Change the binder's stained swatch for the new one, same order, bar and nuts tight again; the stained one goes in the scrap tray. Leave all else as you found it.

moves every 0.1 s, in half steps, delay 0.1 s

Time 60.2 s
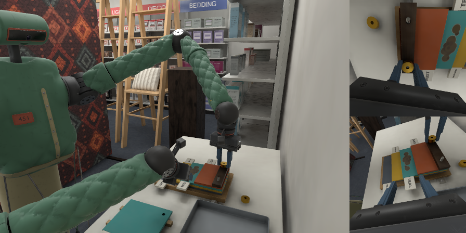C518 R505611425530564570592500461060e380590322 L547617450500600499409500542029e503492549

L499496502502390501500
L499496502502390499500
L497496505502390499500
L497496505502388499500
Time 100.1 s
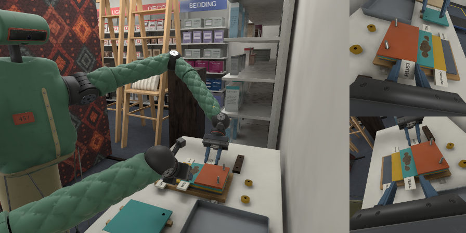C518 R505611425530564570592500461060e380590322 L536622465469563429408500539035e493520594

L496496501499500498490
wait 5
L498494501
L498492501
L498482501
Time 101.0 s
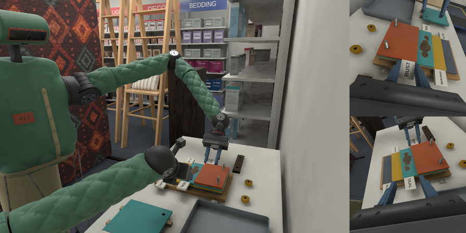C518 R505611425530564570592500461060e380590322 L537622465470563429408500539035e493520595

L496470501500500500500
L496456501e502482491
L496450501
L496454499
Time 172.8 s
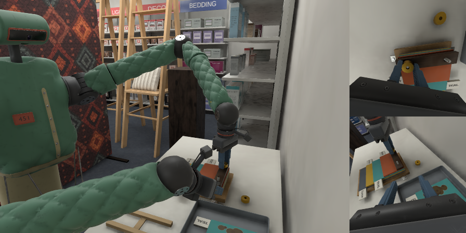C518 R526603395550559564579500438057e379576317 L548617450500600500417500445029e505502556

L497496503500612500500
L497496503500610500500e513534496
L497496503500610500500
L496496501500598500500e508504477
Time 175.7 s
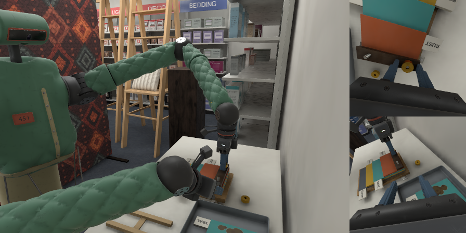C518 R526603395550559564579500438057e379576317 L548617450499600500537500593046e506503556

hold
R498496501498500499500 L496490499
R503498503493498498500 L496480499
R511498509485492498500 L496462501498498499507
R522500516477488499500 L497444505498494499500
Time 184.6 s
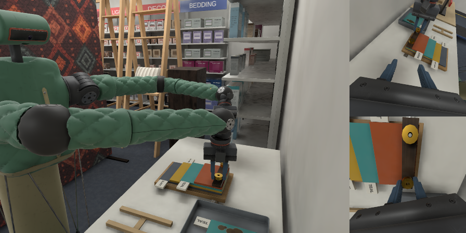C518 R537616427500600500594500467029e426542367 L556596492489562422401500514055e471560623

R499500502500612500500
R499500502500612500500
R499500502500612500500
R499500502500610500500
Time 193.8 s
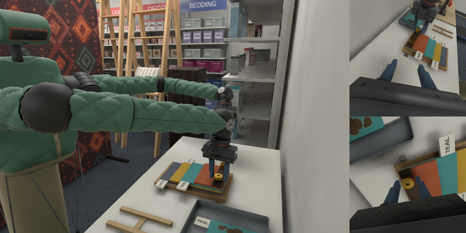C518 R538617428500600500412500548041e427532370 L557596492489562422401500514055e471559623

R496496499500444500500
R498496499500416500500
R498498499500400500500
R496498499500390500500
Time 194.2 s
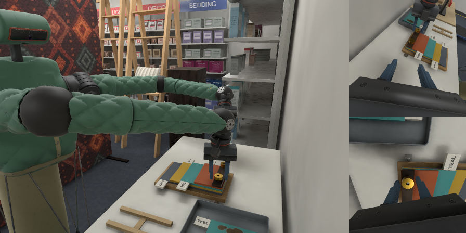C518 R538617427500600500400500494041e427535369 L557596492489562422401500514055e471559623

R496498499500388500500
R498496499500390500500
R498496499500390500500
R496496501500388500500
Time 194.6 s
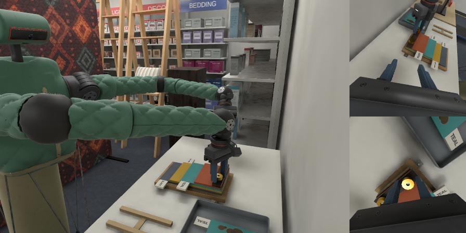C518 R538617427500600500436500423041e427538368 L557596492489562422401500514055e471559623

R496498501500388500500
R496498499500390500500
R498496499502388499500
R496496501502390499500
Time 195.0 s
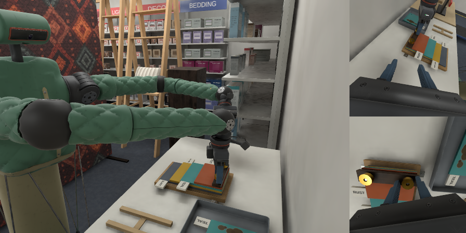C518 R538617427500600500514500401041e426541367 L557596492489562422401500514055e471559623

R496496501500390500500
R496496501500388500500
R496496501500388500500
R498498499500392500500
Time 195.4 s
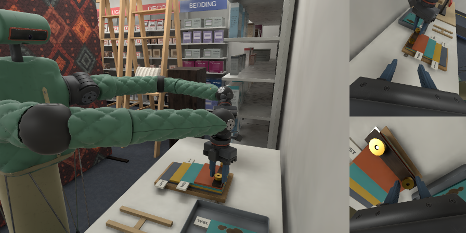C518 R537617427500600500582500443041e426543367 L557596492489562422401500514055e471559623

R498496499500390500500
R498496499500388500500
R496496499502390499500
R496498499502388499500
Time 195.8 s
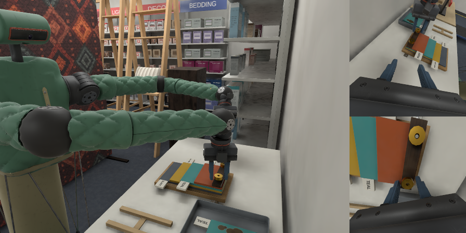C518 R538616427500600500598500521041e426545366 L557596492489562422401500514055e471559623

R496498499500390500500
R496496501500390500500
R498496501500388500500
R498496499499386498500
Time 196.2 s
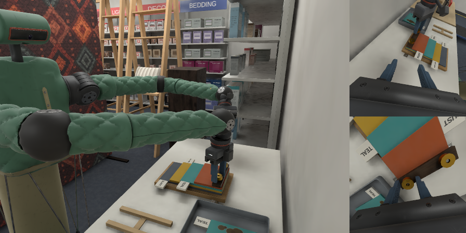C518 R537617427499600500553500585041e426547366 L557596492489562422401500514055e471559623

R498496499499392498500
R498496499500420500500
R496496501500448500500
R496496501500474500500
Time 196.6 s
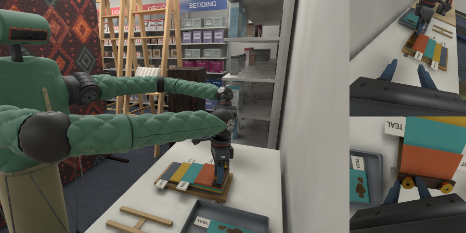C518 R538617427500600500494500600041e426547366 L557596492489562422401500514055e471559623

hold
hold
hold
R498496499500500500460
hold
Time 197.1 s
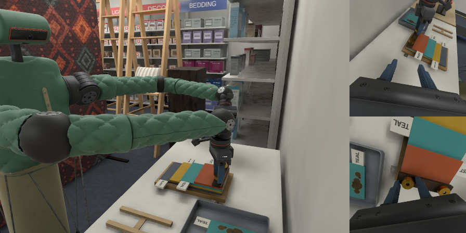C518 R538617427500600500490500600041e426547366 L557596492489562422401500514055e471559623

hold
hold
hold
hold
R496498499500516500500
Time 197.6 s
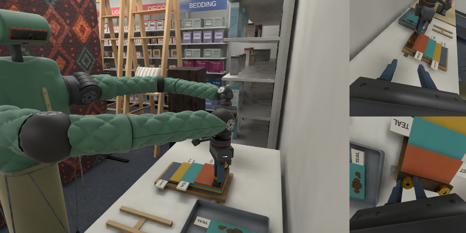C518 R538617427500600500490500599028e426547366 L557596492489562422401500514055e471559623

R496498499500542500500e510504520
R496498499500570500500
R496498499500594500500
R496498499500608500500
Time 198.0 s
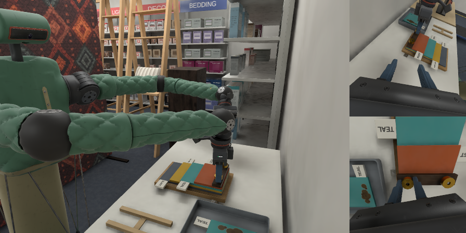C518 R538617427500600500536500593028e426546366 L557596492489562422401500514055e471559623

R496498499500612500500
R496498499500612500500
R496498499500612500500
R496498501500610500500
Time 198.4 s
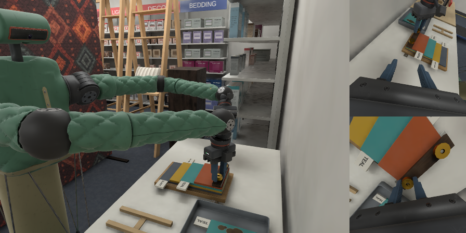C518 R538617427500600500593500536028e426545366 L557596492489562422401500514055e471559623

R496498501500610500500
R496498501500612500500e511496524
R496498501500612500500
R496498501500612500500
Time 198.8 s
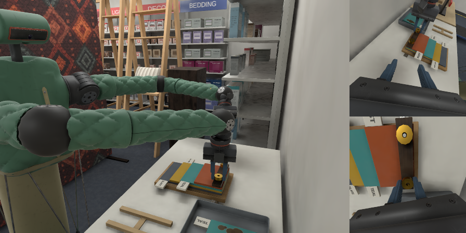C518 R538617427500600500590500457028e426542366 L557596492489562422401500514055e471559623

R496498501500610500500
R496498501500610500500
R496498501500612500500
R496498501500610500500
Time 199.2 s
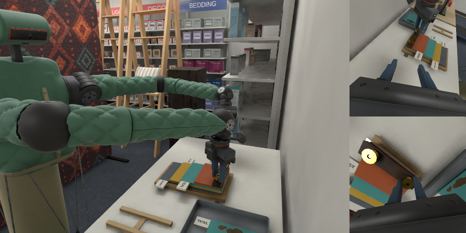C518 R538617427500600500530500405028e426541367 L557596492489562422401500514055e471559623

R498498501500612500500
R498498501500608500500
R498498501500610500500
R498498499500610500500
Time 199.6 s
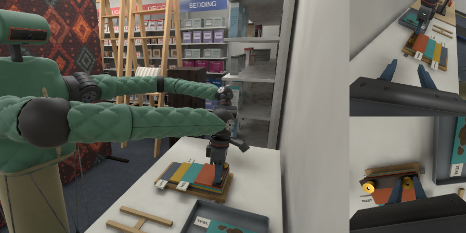C518 R538617427500600500451500413028e427539368 L557596492489562422401500514055e471559623

R498498499500612500500
R498498499500614500500
R498498499500610500500
R498498499500612500500
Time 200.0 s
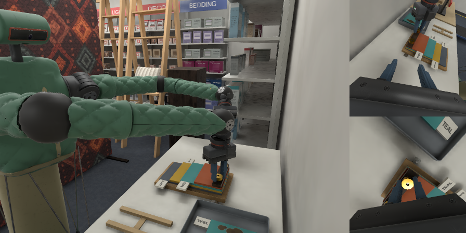C518 R538617427500600500403500476028e427536368 L557596492489562422401500514055e471559623

R498498499500612500500e512496528
R496498499500594500500
R496498499500566500500
R496498499500538500513
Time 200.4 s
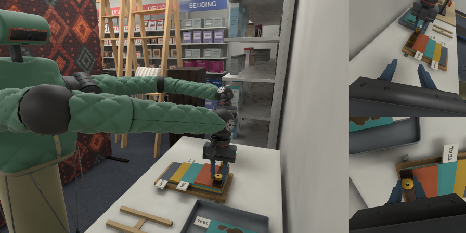C518 R538617427500600500410500543028e427532370 L557596492489562422401500514055e471559623

hold
hold
hold
R498494499500486500500
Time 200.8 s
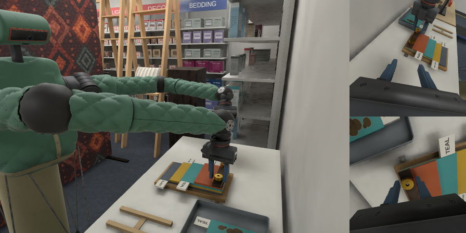C518 R537617427500600500413500549041e427532370 L557596492489562422401500514055e471559623

R498494499500460500500
R498496501500430500500
R498496501500406500500
R496498499500392500500
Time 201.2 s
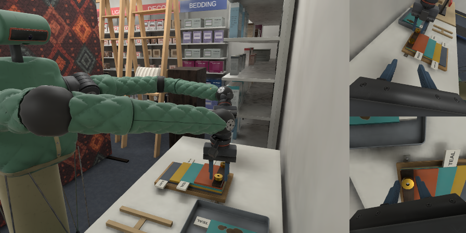C518 R538617427500600500400500503041e427534369 L557596492489562422401500514055e471559623

R496498499500392500500
R496496499502390499500
R498496501502390499500
R498498499500388500500
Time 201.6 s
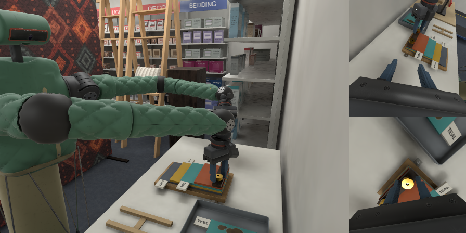C518 R538617427500600500429500430041e427538368 L557596492489562422401500514055e471560623

R496498501500390500500
R496496501499390498500
R496496499499390498500
R496496499500390500500
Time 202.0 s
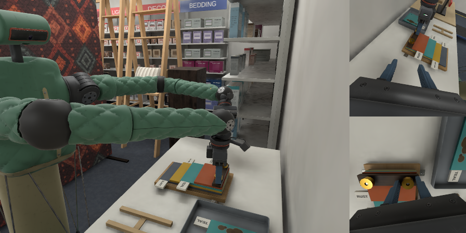C518 R537617427500600500503500400041e426541367 L557596492489562422401500514055e471560623

R498496501500390500500
R498498501500390500500
R496498499500388500500
R496496499500388500500
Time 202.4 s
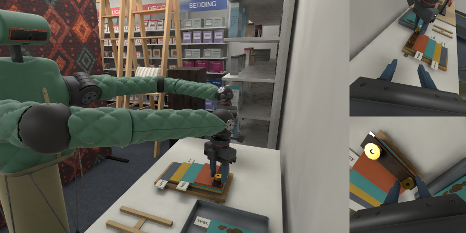C518 R537617427500600500575500434041e426543366 L557596492489562422401500514055e471560623

R496496499500390500500
R496496501500388500500
R498496501500390500500
R498496499500390500500
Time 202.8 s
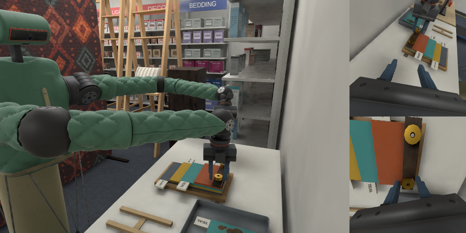C518 R537617427500600500600500510041e426545366 L557596492489562422401500514055e471560623

R496498499500388500500
R496498499500390500500
R498496499500388500500
R498496499500390500500
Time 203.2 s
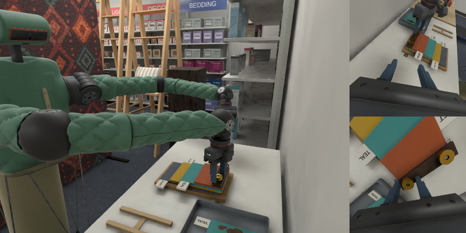C518 R537617427500600500561500580041e426546366 L557596492489562422401500514055e471560623

R498496499500388500500
R498498501500404500500
R498496501500434500500
R496496501500462500500
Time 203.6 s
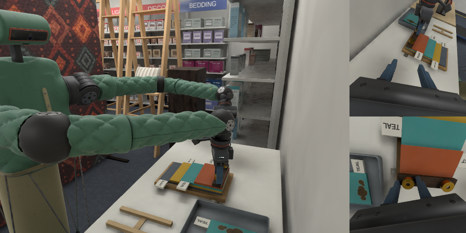C518 R538617427500600500497500600041e426548366 L557596492489562422401500514055e471560623

R496496499500486500500
hold
R496496499500500500500
hold
R498496501500500500460
hold
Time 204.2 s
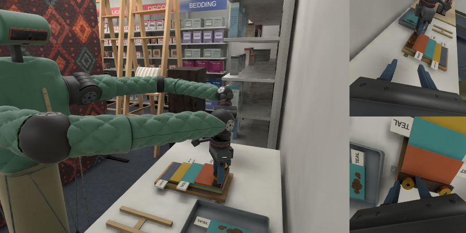C518 R537617427500600500490500600041e426548366 L557596492489562422401500514055e471560623

hold
hold
hold
hold
R496496499500514500500
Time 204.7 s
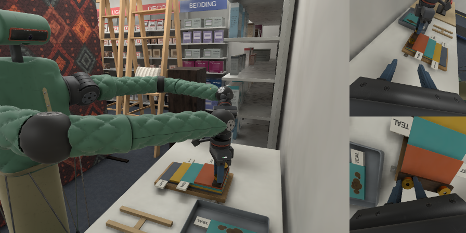C518 R538617427500600500490500600029e426548366 L557596492489562422401500514055e471560623

R496496499500542500500
R496496499500570500500e510502520
R496496499500592500500
R496496499500608500500
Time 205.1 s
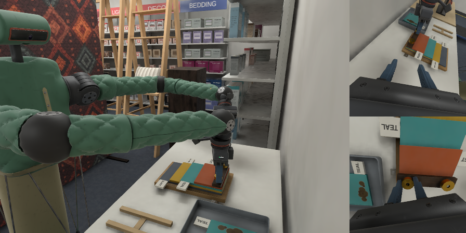C518 R538617427500600500527500596029e426546366 L557596492489562422401500514055e471559623

R496496499500610500500
R496496499500610500500
R496496499500608500500
R496496499500612500500
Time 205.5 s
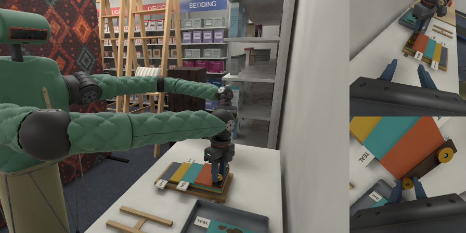C518 R538617427500600500589500546029e426545366 L557596492489562422401500514055e471559623

R496496499500612500500
R496496499500610500500
R496496499500612500500e514498525
R496496499500610500500
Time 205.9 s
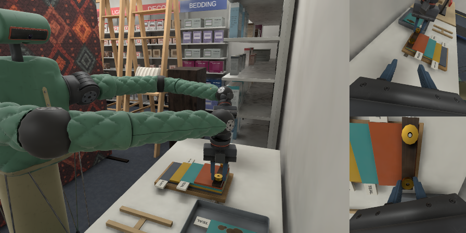C518 R538617427500600500594500467029e426543366 L557596492489562422401500514055e471559623

R496496499500612500500
R496496499500612500500
R496496499500610500500
R496496499500612500500
